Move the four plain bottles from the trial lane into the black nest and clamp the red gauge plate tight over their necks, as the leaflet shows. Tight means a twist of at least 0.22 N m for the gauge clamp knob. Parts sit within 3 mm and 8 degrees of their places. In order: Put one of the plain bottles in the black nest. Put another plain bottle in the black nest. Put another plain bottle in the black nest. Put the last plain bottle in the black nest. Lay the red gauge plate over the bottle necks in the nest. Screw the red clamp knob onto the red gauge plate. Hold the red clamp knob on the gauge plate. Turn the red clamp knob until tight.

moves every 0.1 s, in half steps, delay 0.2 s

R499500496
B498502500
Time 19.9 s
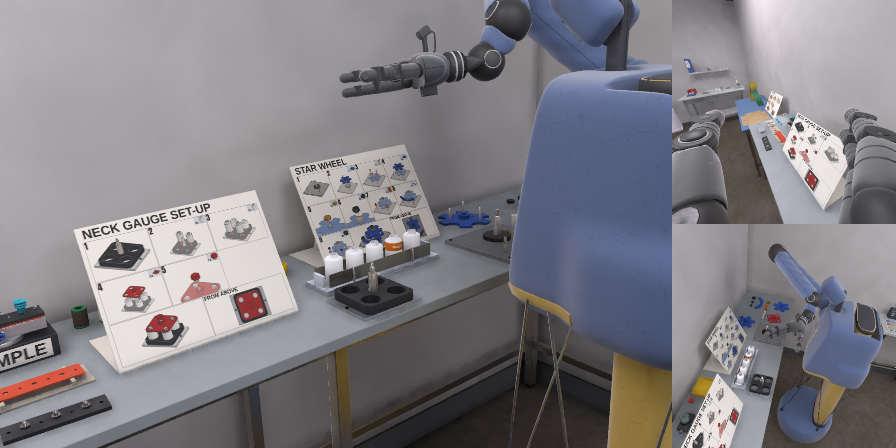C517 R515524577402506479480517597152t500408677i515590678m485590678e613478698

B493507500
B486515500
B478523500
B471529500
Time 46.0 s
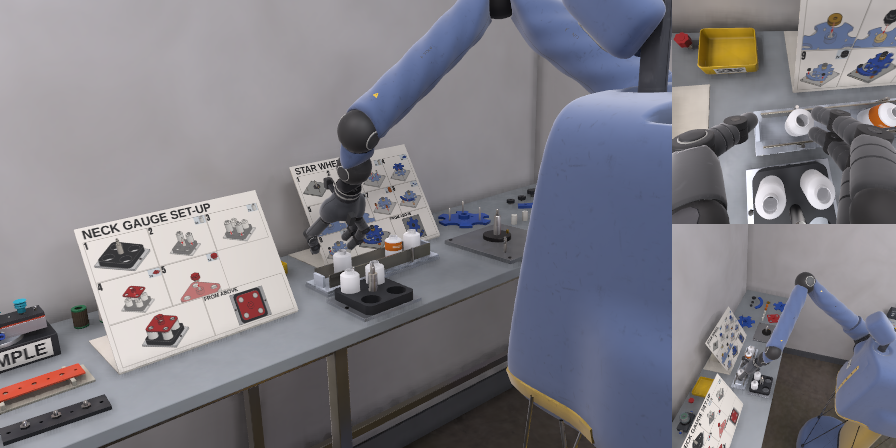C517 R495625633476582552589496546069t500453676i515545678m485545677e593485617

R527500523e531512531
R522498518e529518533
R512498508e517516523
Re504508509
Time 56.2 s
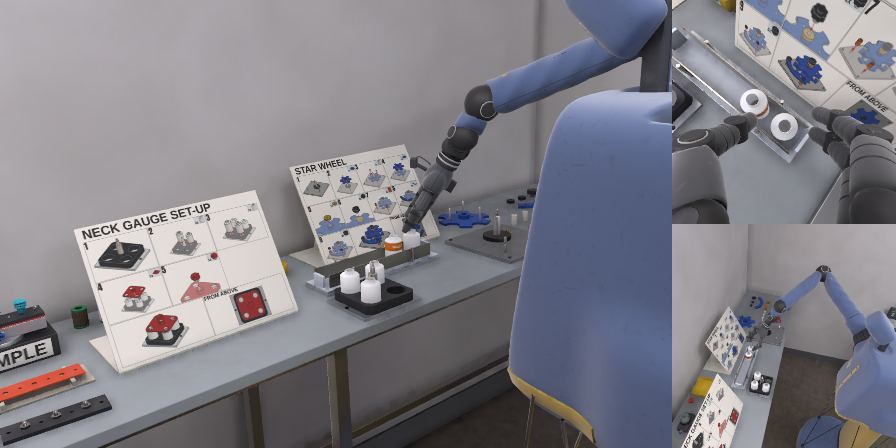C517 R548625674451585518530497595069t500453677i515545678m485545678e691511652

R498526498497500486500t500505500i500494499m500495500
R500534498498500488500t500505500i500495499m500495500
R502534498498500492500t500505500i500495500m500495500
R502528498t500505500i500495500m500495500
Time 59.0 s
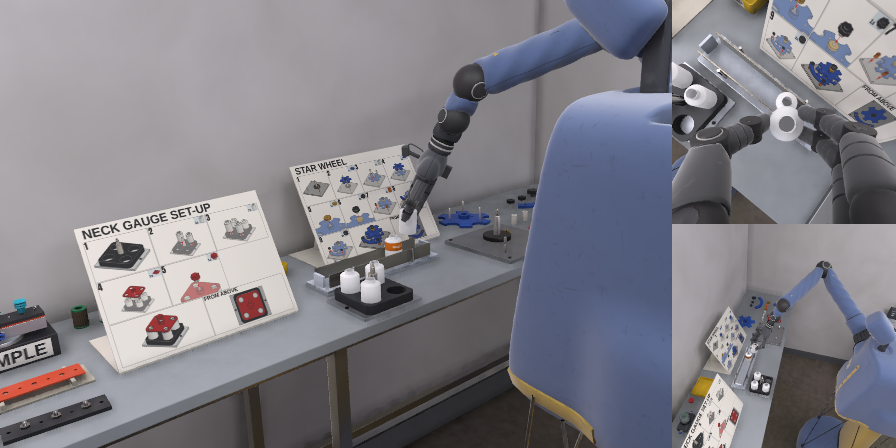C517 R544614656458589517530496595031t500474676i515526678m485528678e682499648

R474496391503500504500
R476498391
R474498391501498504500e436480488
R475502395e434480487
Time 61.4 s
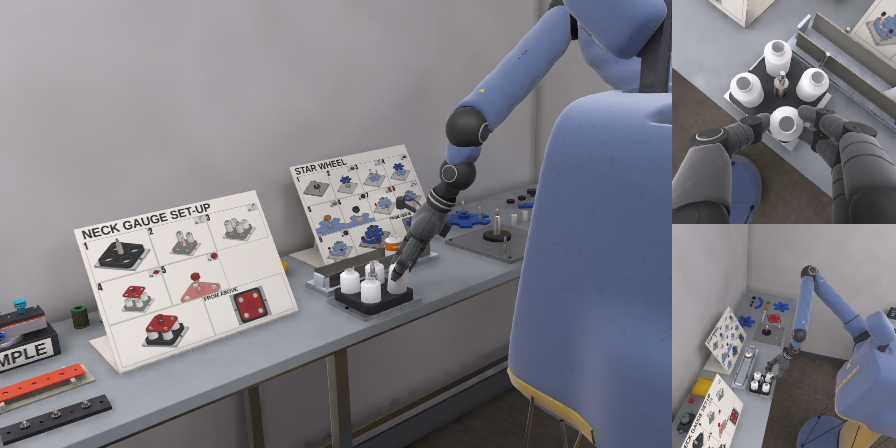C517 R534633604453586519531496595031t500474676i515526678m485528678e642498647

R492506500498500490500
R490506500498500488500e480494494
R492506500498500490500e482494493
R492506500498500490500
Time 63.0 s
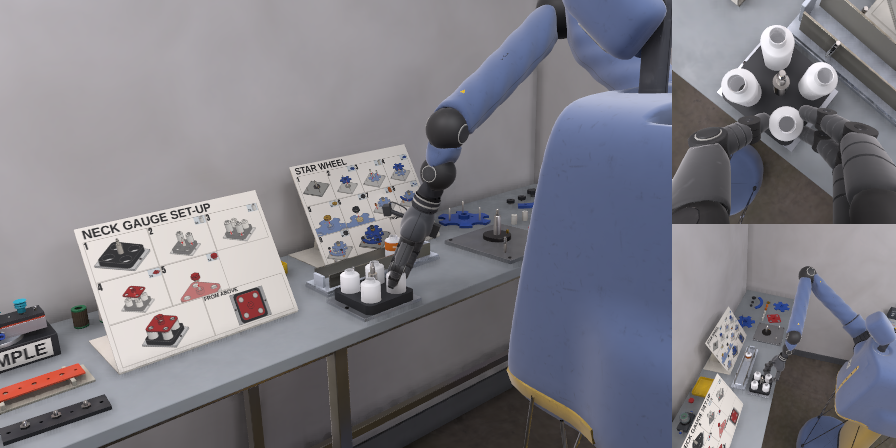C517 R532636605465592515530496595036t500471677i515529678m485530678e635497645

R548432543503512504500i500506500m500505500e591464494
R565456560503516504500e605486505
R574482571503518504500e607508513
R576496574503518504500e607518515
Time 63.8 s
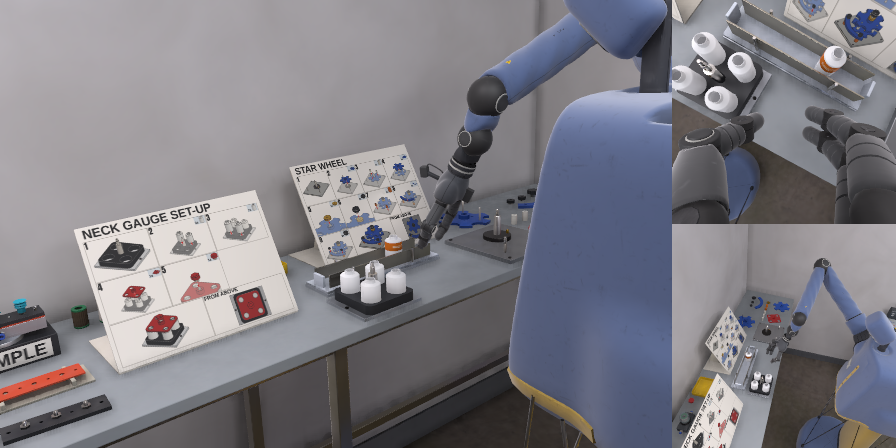C517 R556621629463590525548495588052t500462677i515537678m485537678e671491645

R576498574505520503500e606534497
R576498572503518504500e604536491
R576498574503518504500e604538489
R578498574505518503500e601542486
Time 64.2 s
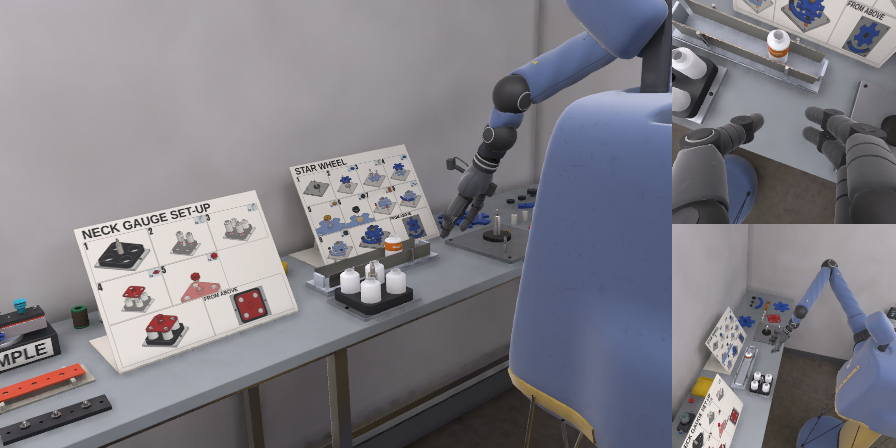C517 R573621646464588531559496580052t500462677i515537678m485537678e694497645

R578498574505520503500e598544482
R576496570505520503500e597564486
R576498572505520503500e605600493
R576500574503518504500e604620491
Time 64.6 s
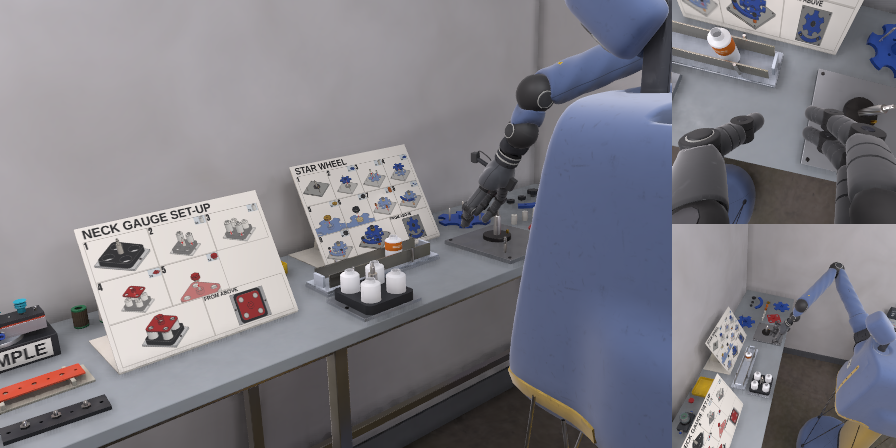C517 R590621662466586537570497571052t500462677i515537678m485537678e716506642

R579500576503518504500e594604481
R579496576505520503500e580570472
R576496572505520503500e569550468
R576496570505518503500e564540465
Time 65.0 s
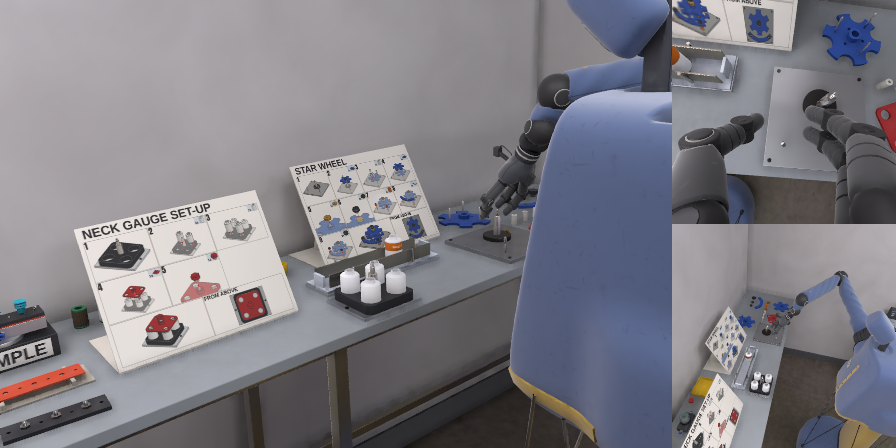C517 R607621680468585543579498561052t500462677i515537678m485537678e737527639

R576496572505518503500
R574496573500518502500
R569496570492518500500
R565496566482516493500e496494501
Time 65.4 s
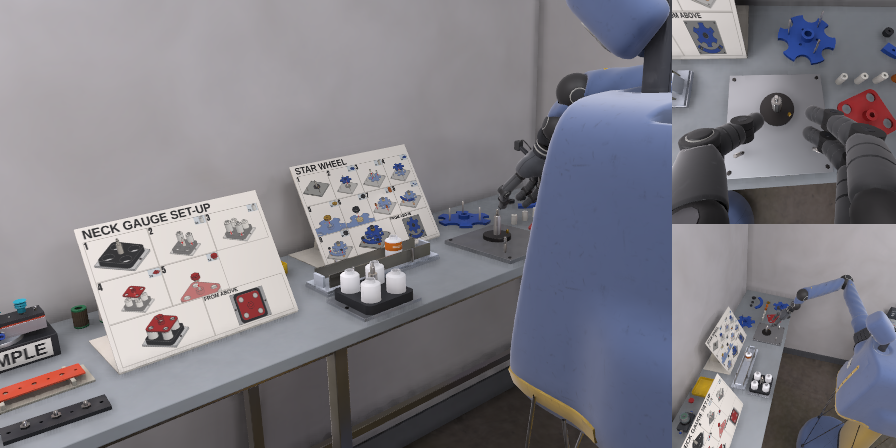C517 R624621696472583548586500550052t500462677i515537678m485537678e751535632

R557494562473516487500e475470515
R555492558469514486500
R555494558469514486500
R555496558469514486500e438462535
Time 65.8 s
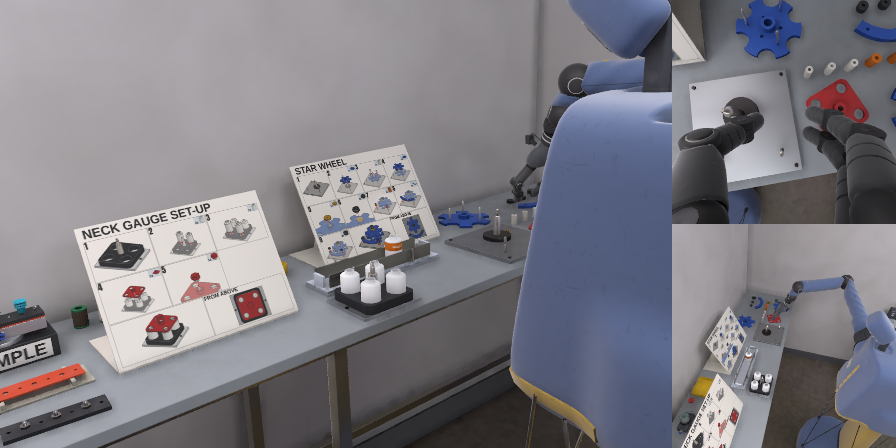C517 R638621711482591537592502540052t500462677i515537678m485537678e751535632

R555496558467514486500e426454537
R550502553467514486500e413462544
R542516547471514486500e410478547
R535540540479510488500
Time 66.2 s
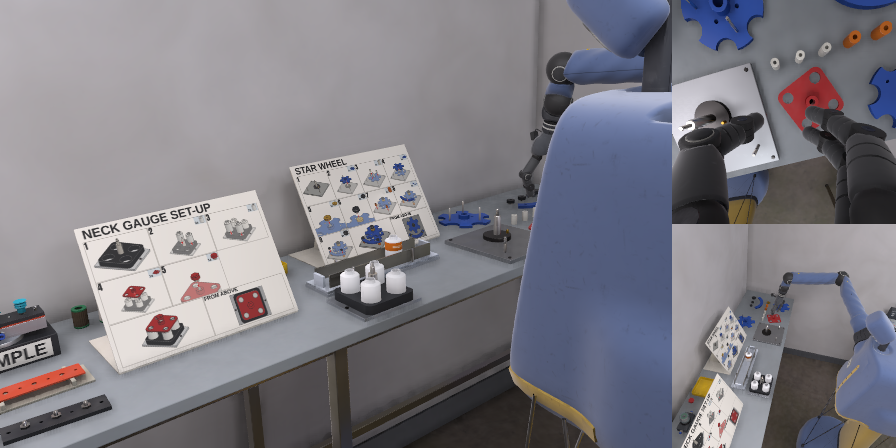C517 R650622723492599515595503530052t500462677i515537678m485537678e739527638

R529560531486506493500
R520562516
R509550504
R501526496
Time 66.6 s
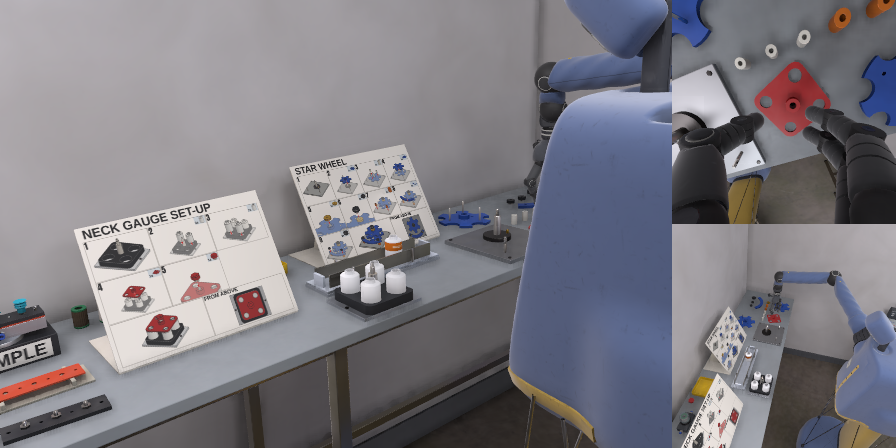C517 R658632731499600499597501523052t500462677i515537678m485537678e725526646

R499506494
hold
hold
R507520503500498500500t500504500i500496500m500496500
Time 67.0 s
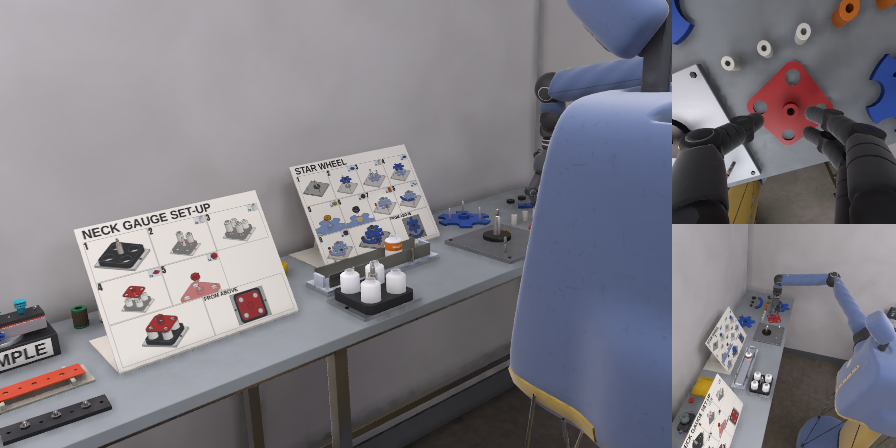C517 R658638732499600500597500524052t500462677i515537678m485537678e725529647

R513542505500496500500t500505500i500495500m500495500
R511548504t500505500i500495500m500495500
R504538499t500505500i500495500m500495500
R499520496t500503499i500498499m500498499
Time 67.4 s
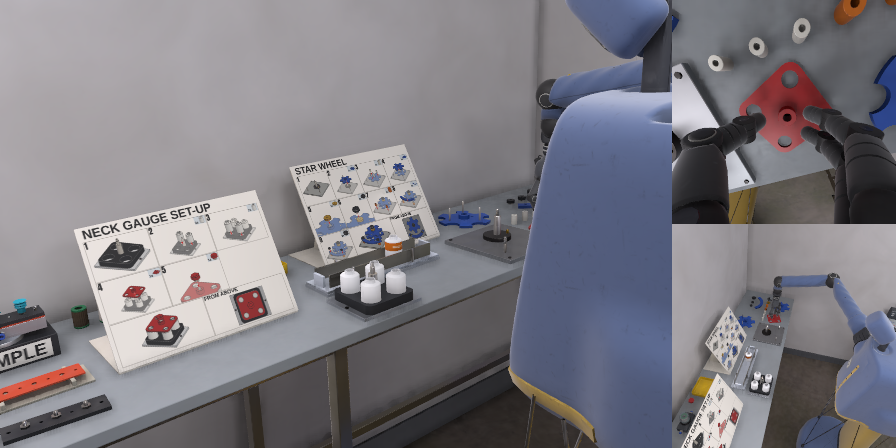C517 R660644733500600500597500525045t500465677i515533678m485534678e724531648

Rt500507498i500494499m500494499
Rt500512497i500491498m500491498
Rt500514496i500489498m500489498
Rt500513496i500489497m500489497
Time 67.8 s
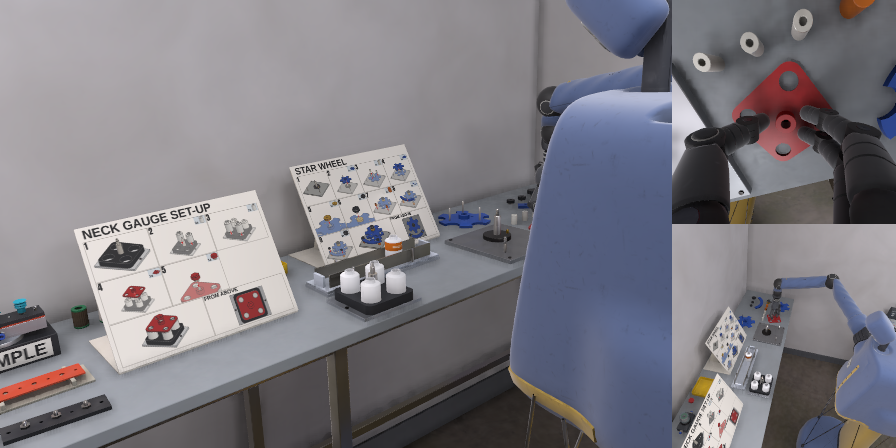C517 R660648733500600500597500525035t500471675i515529677m485529677e724534648

Rt500517494i500485496m500485496
R499494496t500520492i500485495m500484495
Rt500521491i500485495m500482494
Rm500481494
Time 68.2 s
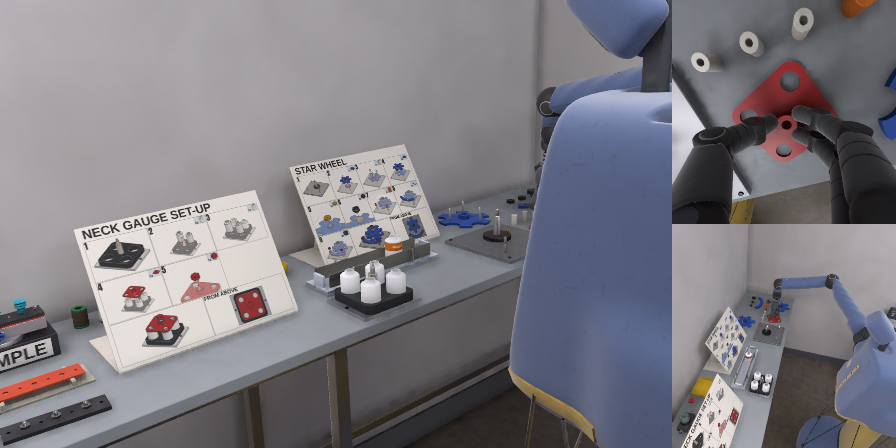C517 R660648733500600500597500525016t500481673i515519675m485521676e724534648

Rt500520491i500485495
hold
Rt500521491i500486495
hold
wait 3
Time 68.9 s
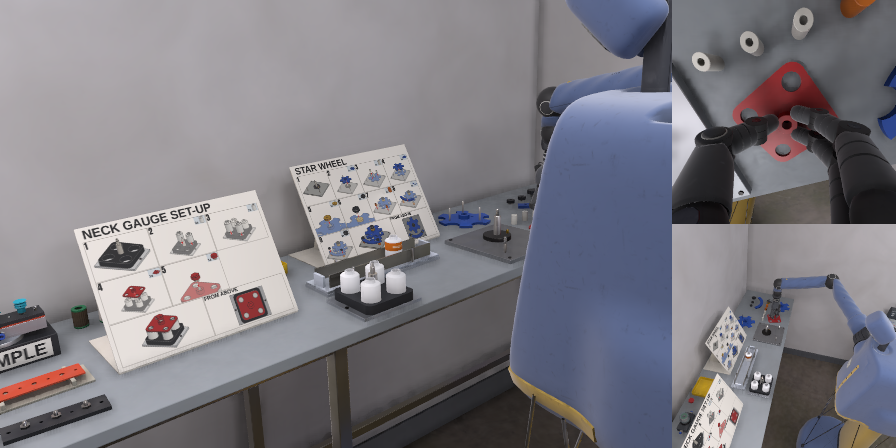C517 R660648733500600500597500525014t500482674i515517676m485521676e724534648

R500492498
R500466498e492482500
R499434496e495470495
R492404491m500480492
R485394485
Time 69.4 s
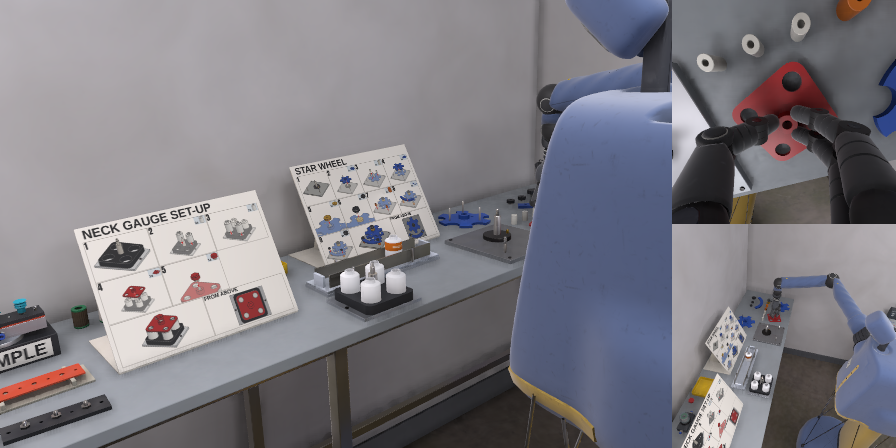C517 R660644733499600500597500525014t500482674i515518676m485521677e724532648

R467398470500496498500
R450414455500490498500e485460495
R433440442500482498500e474448495
R423462432498478498500e471456498
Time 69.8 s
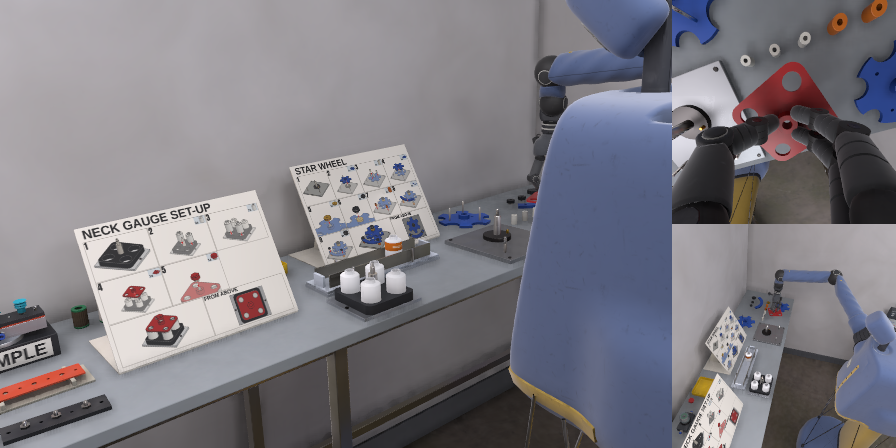C517 R656624728500600501596500527014t500482674i515518676m485521677e725524645

R416480427498478500500e474474503
R415492425498480500500e477488507
R415496425498480500500e473492509
R415498423498480500500e469492510
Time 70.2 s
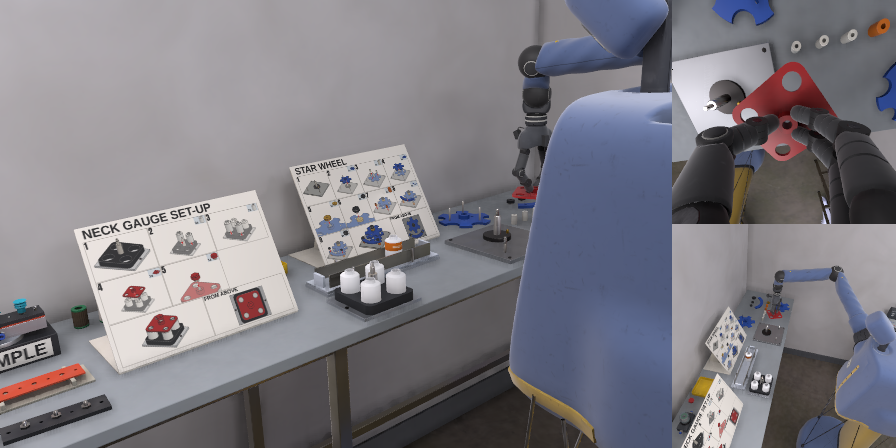C517 R639617714500600501591500541014t500483674i515518676m485521677e722515644

R415496425498480500500e467492511
R415496425498480502500e464492511
R417496425498482502500e460490512
R417494423498480500500e454488513
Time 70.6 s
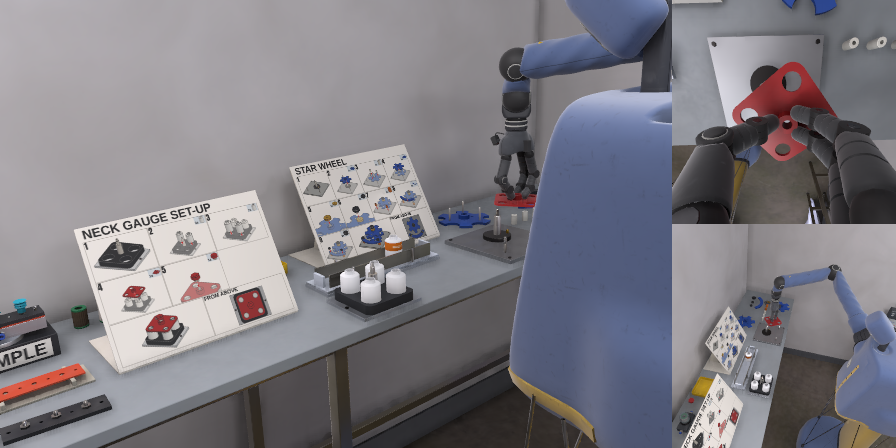C517 R622617699501600501584499554014t500483674i515518676m485521677e715512645

R415496425498480500500e450490514
R416496427498480502500e447492513
R418496427500482502500e445490511
R417496425500482502500e441490512
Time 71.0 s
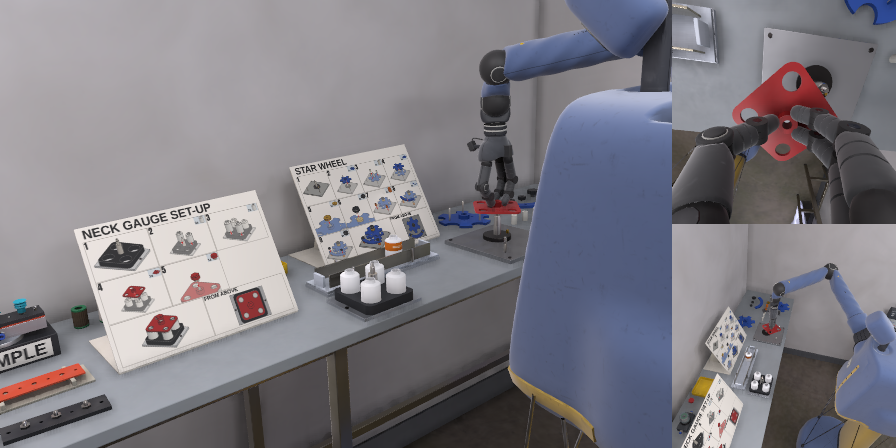C517 R604617683501600500575499566014t500483674i515518676m485521677e705508648

R417496425498480500500e437490511
R418496427498480500500e433490510
R418496427498480500500e430490508
R415496425498480502500e428492506
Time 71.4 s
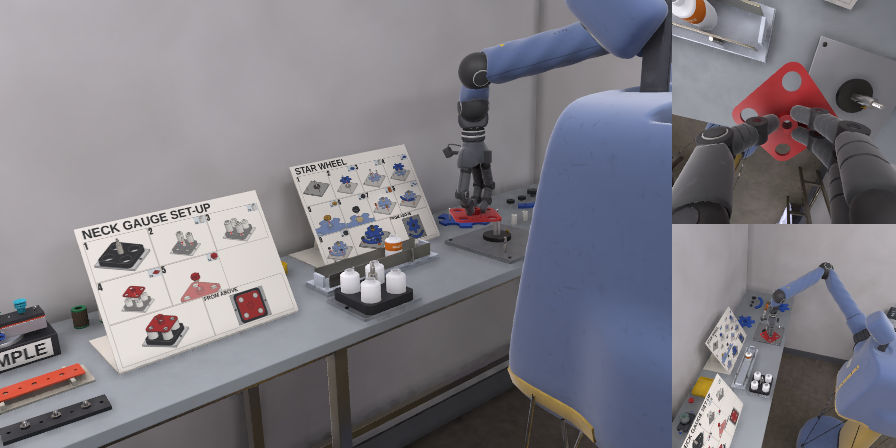C517 R586617667501600501565499576014t500483674i515518676m485521677e692504649

R417496425500480502500e425492505
R420496426500480500500e423492503
R415494425498482500500e418492500
R415498425498482502500i500487495m500479491e418496498
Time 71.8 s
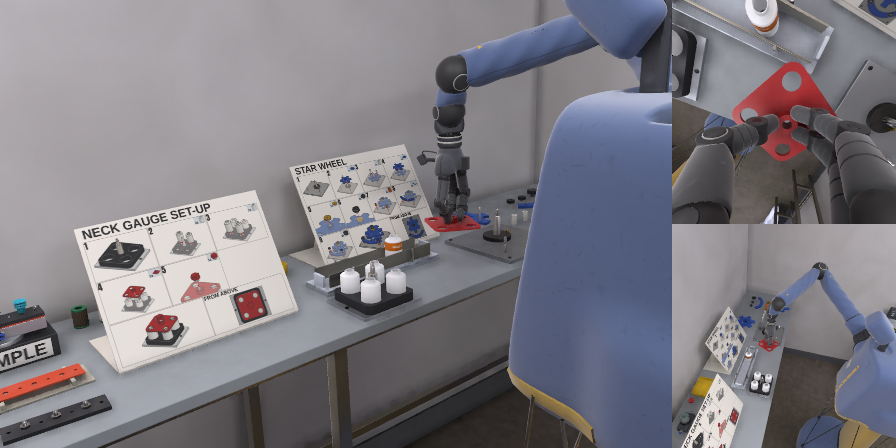C517 R569617652500600501552499585014t500483674i515518676m485521677e675501650

R418496427500480502500e420496496
R420496426500480500500e413496491
R420496426498480500500e414496487
R418496427498480502500e413496485
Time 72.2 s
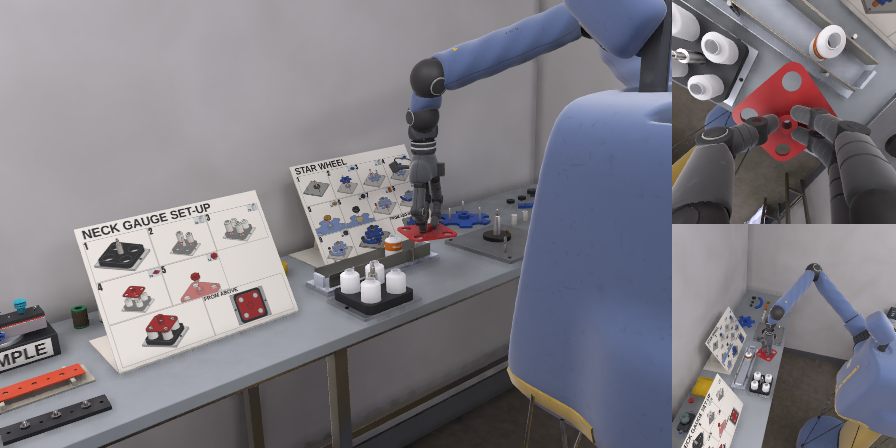C517 R551617636500600501540499592014t500482674i515518676m485521677e656498649

R418496427500484502500e413498483
R417498425500484502500e410502479
R420504426500484500500e412506477
R423506432500484500500e416508476
